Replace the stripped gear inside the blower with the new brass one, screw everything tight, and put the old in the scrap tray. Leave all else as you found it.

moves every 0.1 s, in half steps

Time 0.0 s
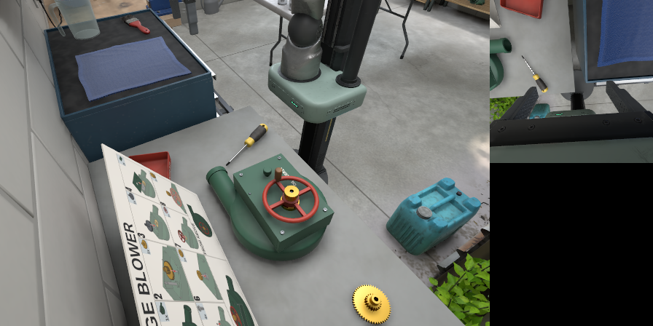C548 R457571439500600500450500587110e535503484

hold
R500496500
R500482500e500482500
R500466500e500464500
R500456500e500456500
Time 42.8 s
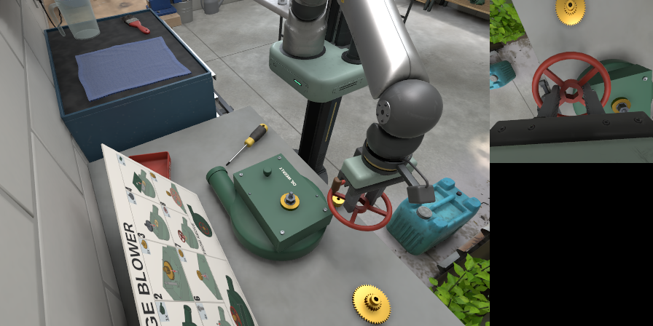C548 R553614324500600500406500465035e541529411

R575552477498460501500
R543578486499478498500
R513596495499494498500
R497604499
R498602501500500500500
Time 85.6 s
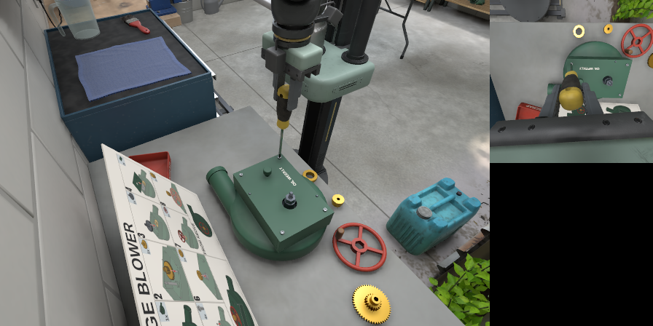C548 R517584369500600500558500419032e527492452

hold
R500506500
hold
R500502500
R500498500
R500494500
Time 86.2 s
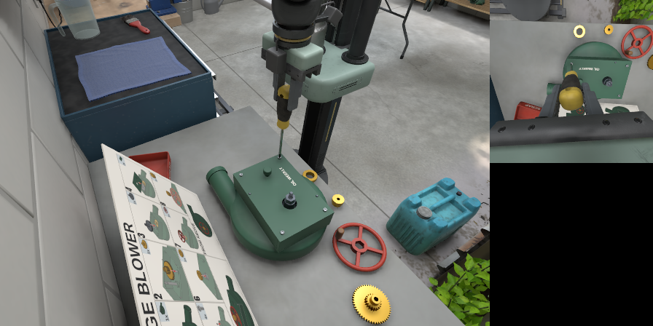C548 R517584369500600500559500419032e527492452

R500492500500508500500
R500494500500548500500
R500498500500592500500
R501498502500612500500
R501500502500614500500
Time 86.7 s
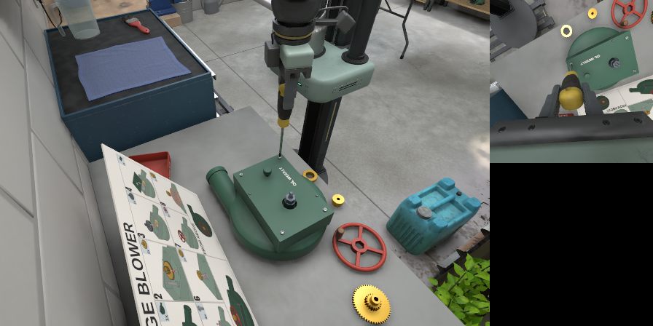C548 R517583369500600500504500400032e529491452

R500500500500614500500
R500500500500614500500
R500500500500614500500
R501500502500614500500
R500500500500614500500e525498495
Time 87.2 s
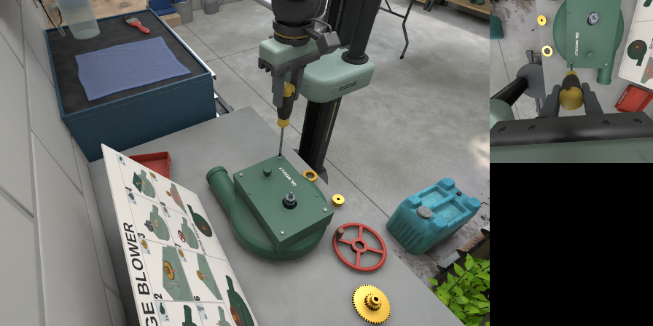C548 R517583369500600500412500452032e534491452

R500500500500614500500
R502500499500614500500
R500500500500616500500
R500500500500614500500
R503500501500614500500
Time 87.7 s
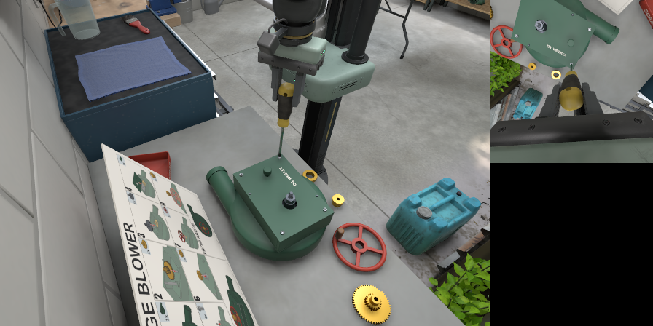C548 R517583369500600500418500557032e540491450

R502500499500614500500
R500500500500614500500
R500500500500616500500
R500500500499614498500e525504492
R499500498500614500500
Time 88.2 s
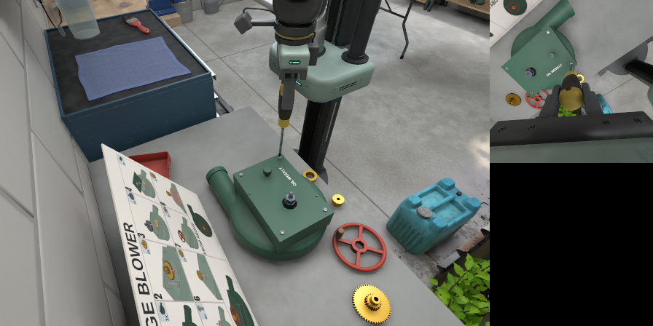C548 R517583369500600500515500599032e546491448

R502500499500614500500
R500500500500614500500
R498500501500606500500
R499502498500566500500
R500506500
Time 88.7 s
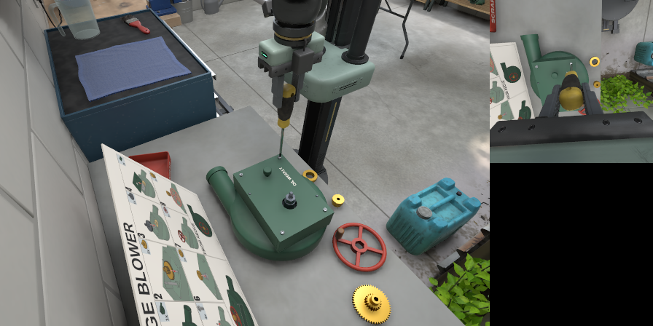C548 R517583369500600500589500546032e551493446

R500508500
R500508500500492500500
R500506500500452500500
R500506500500408500500
R501506502500390500500
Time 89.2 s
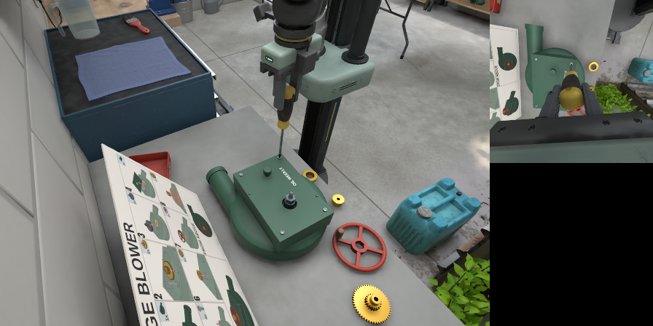C548 R517584369500600500568500573032e549492447

R501506502500386500500
R500506500500386500500
R500506500502386499500
R500506500500386500500
R501506502500384500500
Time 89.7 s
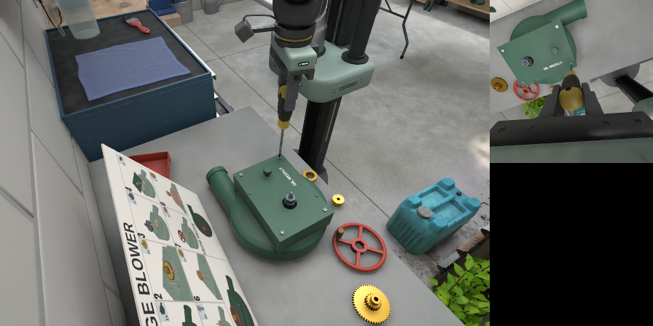C548 R517584369500600500467500594032e542491449

R498506501500384500500
R498506501500386500500e485500502
R498506501500386500500
R500506500500392500500
R500506500500434500500
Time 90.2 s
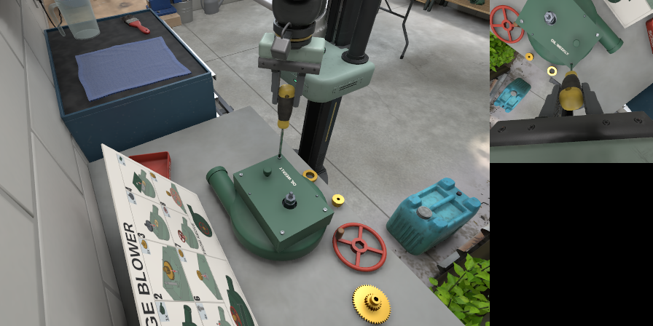C548 R517584369500600500401500516032e538491450

R500506500500476500500
hold
hold
R500500500
R500494500500500500500
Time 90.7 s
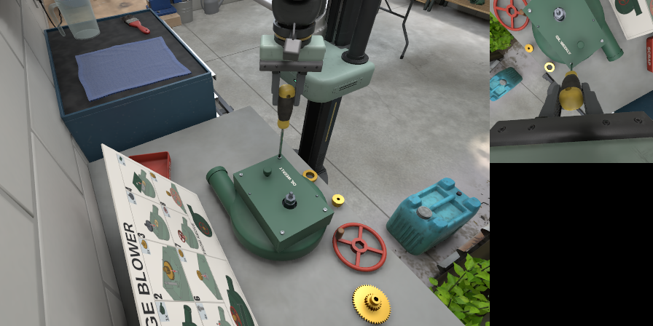C548 R517584369500600500400500506032e537491451

R500480496500508500500
R499468487500520500500
R498468466500550500500
R498476445497582499500
R500480433497596499500
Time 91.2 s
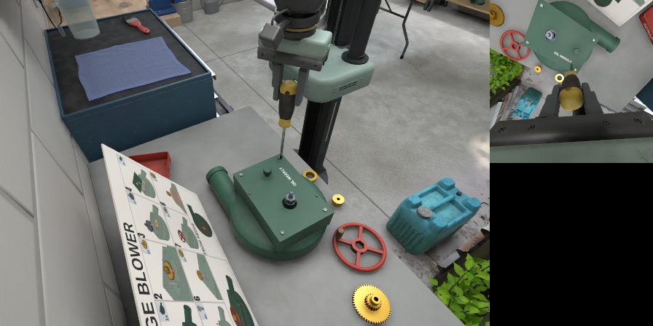C548 R516576360500600499415501552032e538493447

R499482431497600499500
R497486432497602499500
R497490432496602498500
R497494432496602498500
R497498432496602498500
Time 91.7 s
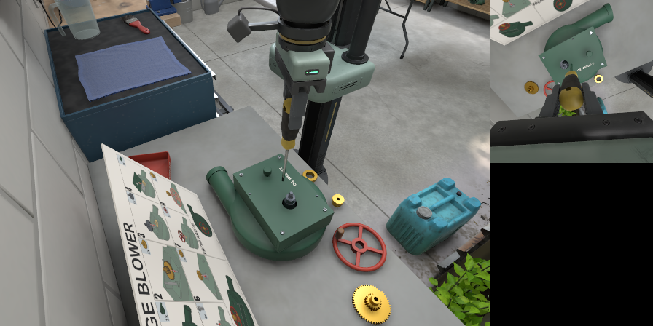C548 R516573341500600497496503600032e541504431

R496504430496602498500
R497508432496602498500
R496512435495600496500
R495514438495594496500
R496512451496572498500
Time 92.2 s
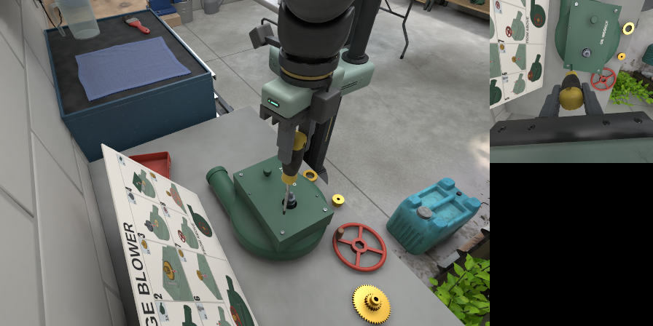C548 R515576323499600495578504563032e540524414

R499508468498548497500
R501502486499526498500
R497502495
hold
hold
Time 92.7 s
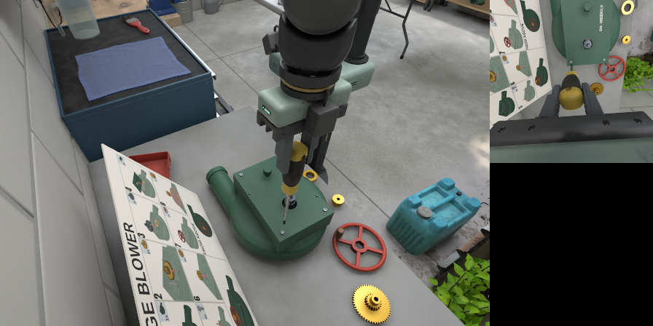C548 R514577320499600495587504549032e537533410

R500512500498500501500
R500526500
R500530500
R499528498
R501520497
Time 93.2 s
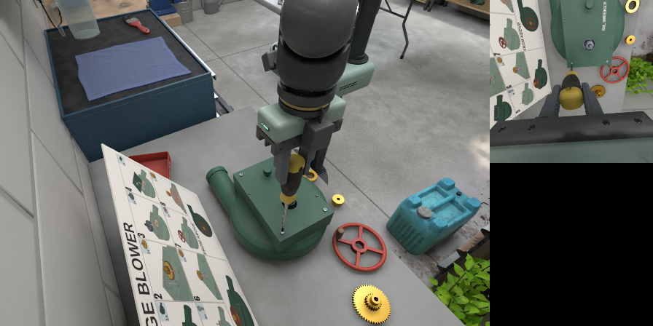C548 R514584320498600494587504549032e539531411

R502512499
R500506500
R500508500500492500500
R499508498501450502500
R500508500500408504500
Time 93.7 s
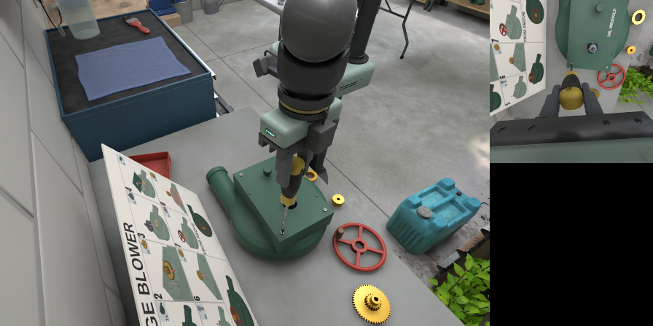C548 R514584320499600494571506570032e539531411

R500508500501388506500
R500508500501384506500e495502499
R499508498503384505500e493506500
R500508500501384506500
R500508500501384506500
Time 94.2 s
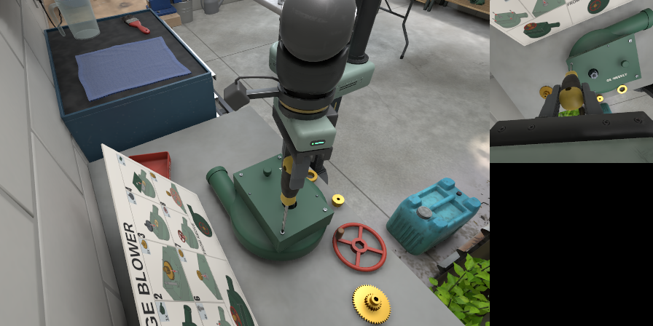C548 R515584320499600493469506595032e537530411

R500508500501384506500
R499508498503384505500
R500508500503386505500
R500508500501386506500
R500508500501384506500
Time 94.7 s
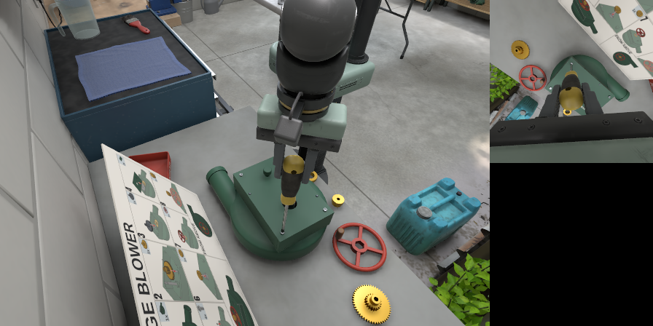C548 R514584320499600494401500515032e533529412

R499508498503384505500
R498506501503384505500
R498506501501384506500
R500506500502384508500
R499506498502384508500
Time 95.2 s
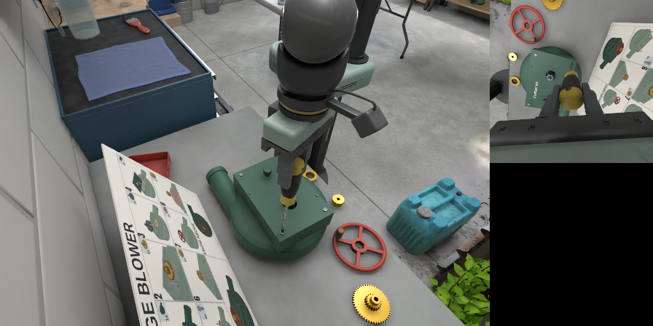C548 R514584320498600494443494418032e530530412

R498506501501384506500
R497506499501386506500
R499506498502386508500
R499506498502384508500
R497506499501392506500
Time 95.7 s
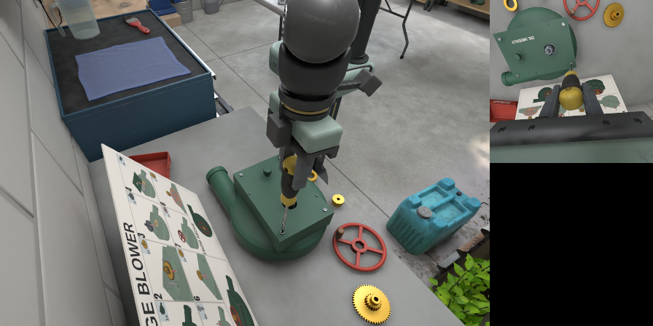C548 R514584320498600494547496412032e528530413

R497506499501434502500
R499506498501478502500
hold
hold
R498502501
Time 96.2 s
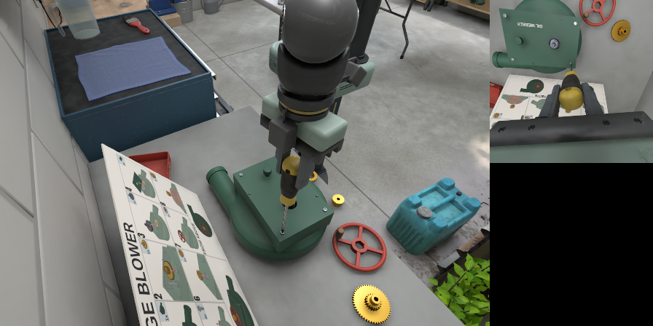C548 R514584320498600494563496423032e527531413

R498498501
R500494500500500500500
R500492500500508500500
R500494500499548498500
R500498500499592494500
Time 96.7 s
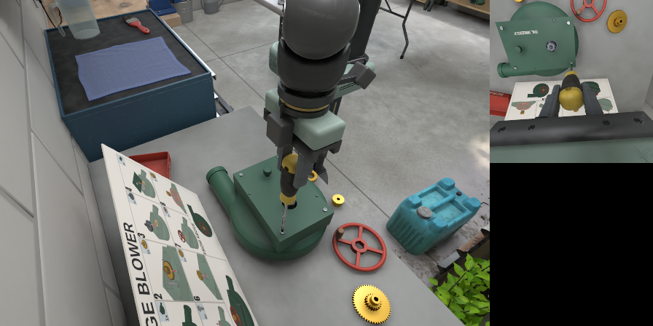C548 R514583320498600494541495409032e527530413

R501500502499612494500
R499500503500614493500
R500498500499614494500
R500500500499614494500
R501500502498614492500
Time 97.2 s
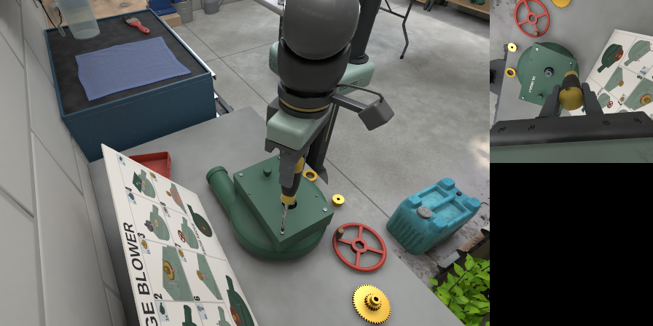C548 R514583320498600495437495423032e530530412

R499500503498614492500
R500500500500614493500
R502498499500614493500
R502500499499614494500
R500500500499614494500e517498501
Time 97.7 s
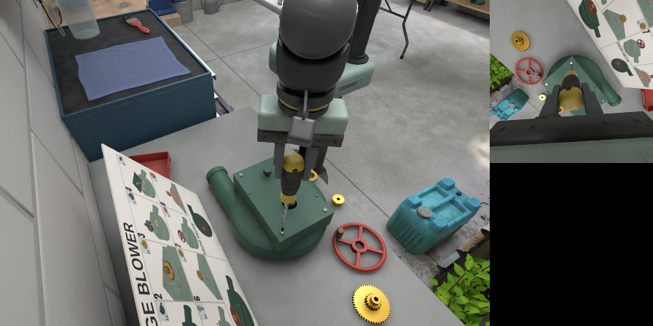C548 R514583320499600495402500522032e532530412

R500500500498614492500
R502500499498614492500
R500500500499614494500
R500500500499614494500
R500500500499614494500
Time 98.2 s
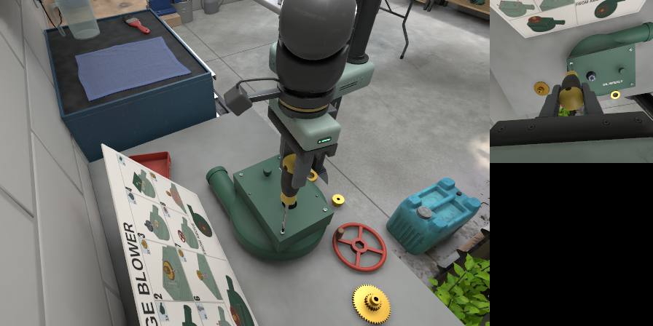C548 R514583320499600494476506597032e536530411

R500498500498616492500
R499500498498616492500
R499500498499614494500
R500500500500614493500
R500500500499606494500
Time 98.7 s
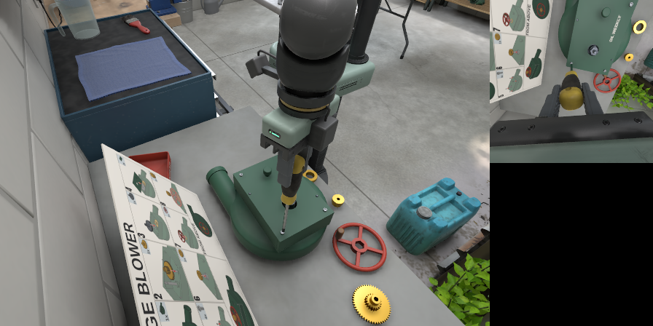C548 R514583320499600494576505565032e538530411

R500504500498564497500
R502506499499522498500
R499508498
R499508498500492500500
R500508500502450503500
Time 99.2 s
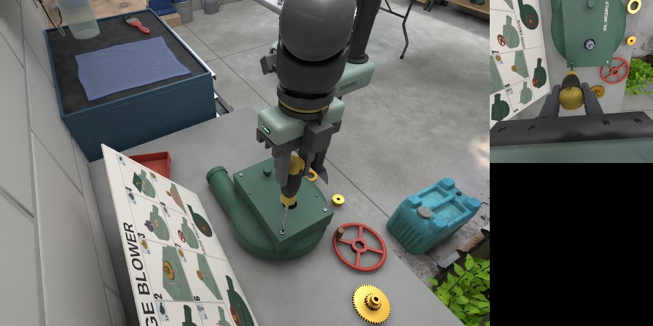C548 R514584320499600493583505555032e539530411

R500508500501406506500
R500506500501388506500
R500506500501384506500
R499506498501384506500
R500506500501384506500
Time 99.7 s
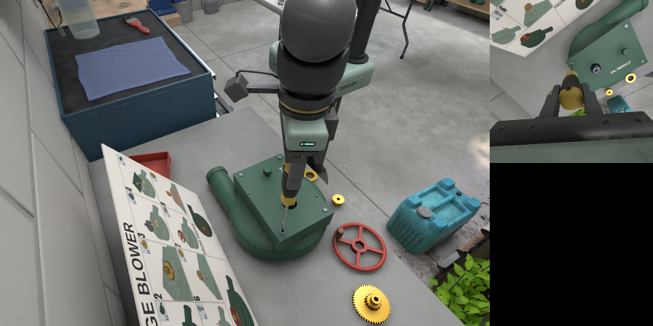C548 R515584320499600493491506599032e536529411

R500506500501384506500
R500506500501384506500
R499506498501384506500
R497506499503384505500
R500506500501382506500e493504497
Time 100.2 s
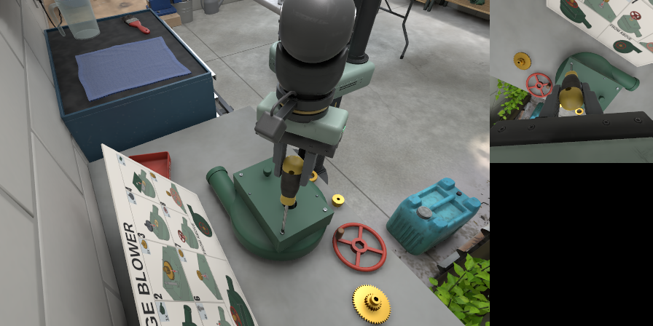C548 R514584320499600494407502537032e533530412

R500506500501382506500
R500506500502384508500
R498506501501384506500
R498506501501384506500
R499506498502384508500
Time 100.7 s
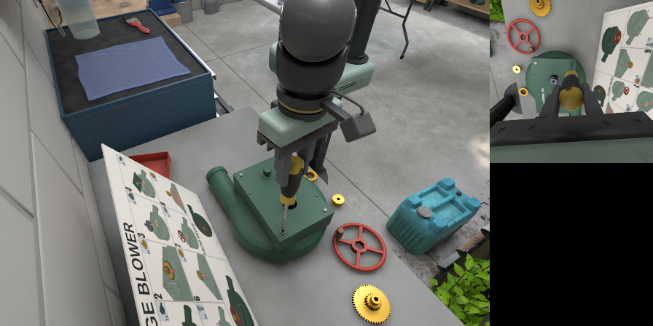C548 R514584320499600494426495433032e531529412

R499506498502384508500
R499506498502384508500
R499506498501384506500
R497506499501384506500
R499506498501384506500
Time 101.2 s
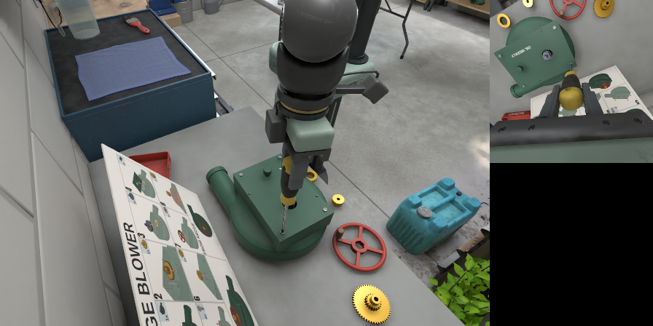C548 R514584320498600494527494404032e528530413

R499506498501392506500
R499506498500432504500
R500506500501476502500
hold
R499506498500498500500
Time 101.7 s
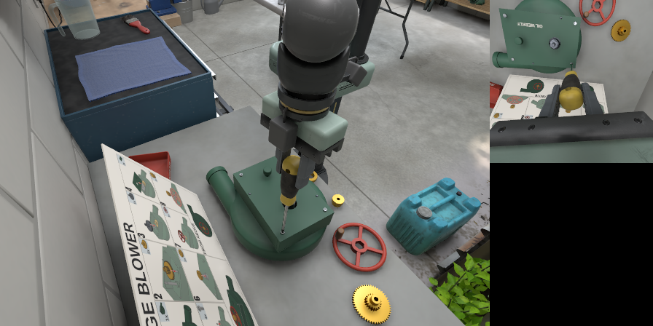C548 R514584320498600494563496423032e527530413

hold
hold
R500502500
R500498500
R498494501
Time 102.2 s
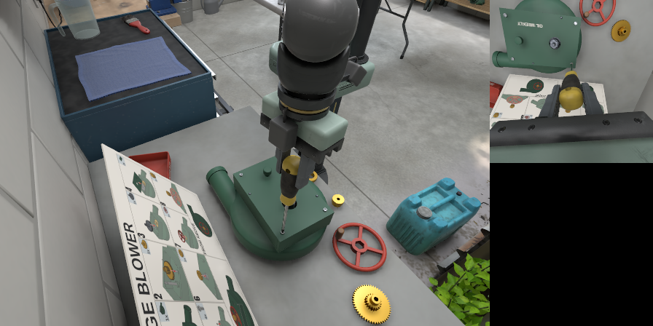C548 R514584320498600494564496423032e527530413

R498492501500508500500
R500494500500550496500
R500498500499592494500
R500500500499610494500
R503498501499614494500
